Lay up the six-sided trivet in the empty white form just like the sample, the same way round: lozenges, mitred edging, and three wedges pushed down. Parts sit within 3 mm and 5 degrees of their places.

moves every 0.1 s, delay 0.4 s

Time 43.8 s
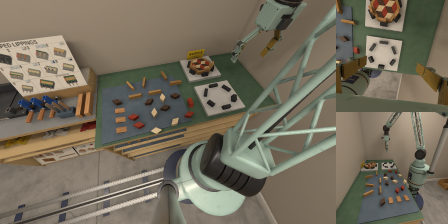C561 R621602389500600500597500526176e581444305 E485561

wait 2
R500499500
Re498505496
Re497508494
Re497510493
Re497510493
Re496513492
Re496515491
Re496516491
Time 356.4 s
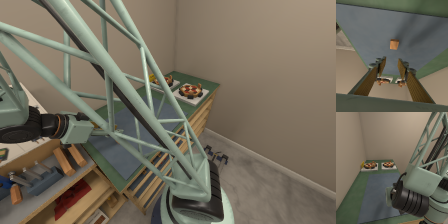C541 R433629345543569558420499560048e453463288 E448541

hold
hold
hold
R500504500
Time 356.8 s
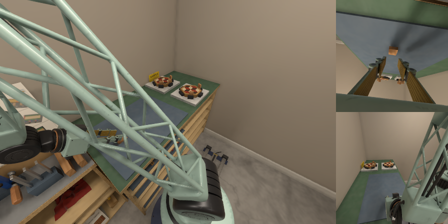C541 R432632345545566560420500559048e442469287 E448541

R501509500499500501500
R500515500
R500517500
R499516500
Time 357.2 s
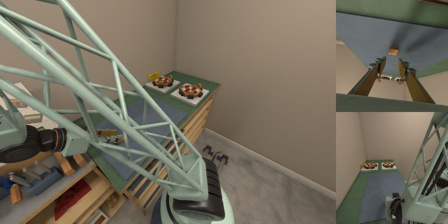C541 R432633345544567560420500559048e442469287 E448541

R500512499
R500509499
R500505500
hold
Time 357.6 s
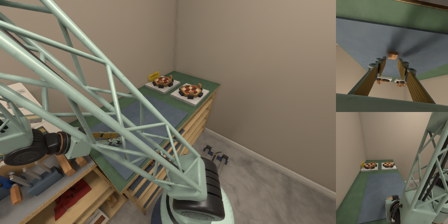C541 R433640345544567560420500560048e437473288 E448541

hold
R500500500500500500479
R500500500
hold
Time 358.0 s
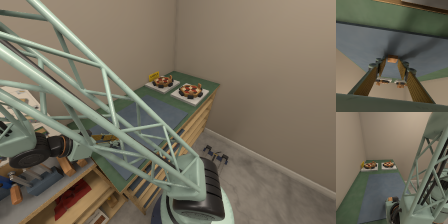C541 R433642345544567560420500559048e435474288 E448541

hold
hold
hold
hold
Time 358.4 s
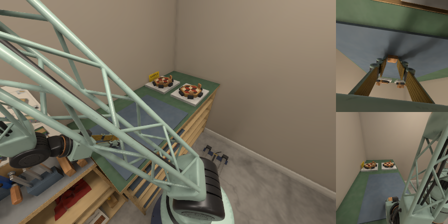C541 R433642345544567560420500559035e435474288 E448541

hold
R500493500
R500486500
R500478500499501501500
R501472501499501502500
R506469505499503507500
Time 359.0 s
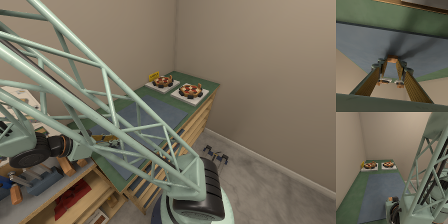C541 R433641345544567560420500559035e436474288 E448541

R511469511498504511500
R519474518497505514500
R526480524496506515500
R529486528497506514500
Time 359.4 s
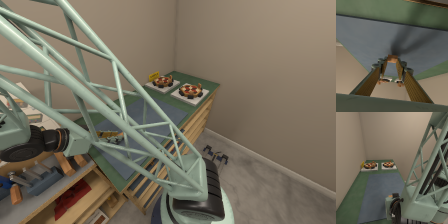C541 R433631345542570558420498560035e450464288 E448541

R529491526497506512500
R527495524498506510500
R527497523499506509500
R527499523498506509500
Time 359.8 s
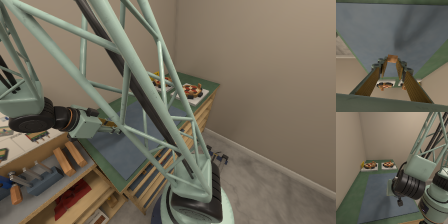C541 R442621354531581550428486568035e479451293 E448541

R527500523498506509500
R526500522498506508500
R526499521499507507500
R527499521499507506500
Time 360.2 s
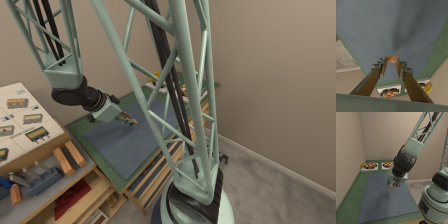C541 R454619365521588543438478575035e496447296 E448541

R527500522499507506500
R528501522499507506500
R528500522499507505500
R529499522499507505500
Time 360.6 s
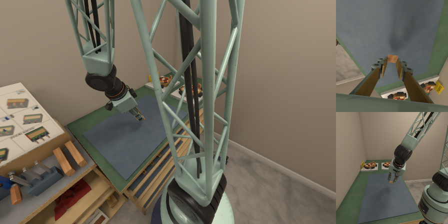C541 R466619375513592537449474582035e507445298 E448541

R530499523499508504500
R531500524499508504500
R531500525499509504500
R533500525499509504500
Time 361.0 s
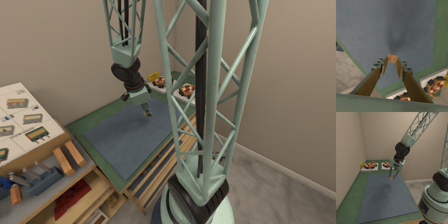C541 R478619385506595532460473588035e514445300 E448541

R534500525499509504500
R536500526500509504500
R537500526500510504500
R538500527500510504500
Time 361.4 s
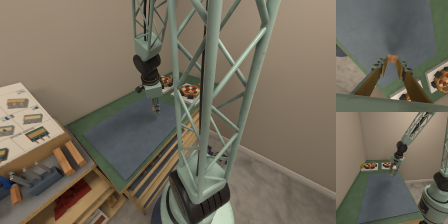C541 R492619396501596528474473593035e520445305 E448541

R539501529500510505500
R541502530501511505500
R543502531501511506500
R545501531501512506500
